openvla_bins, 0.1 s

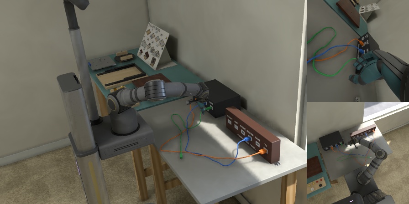R 268 47 1967, 23 84 49, 3 -51 86, 25, tips 12 21 104, 20 58 106, 6 57 105. Base. Camera 1080, -12 -88 -46

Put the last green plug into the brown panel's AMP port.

126 133 120 130 140 135 78 128 128 128 128 128 128 128 128 128 128 128 128
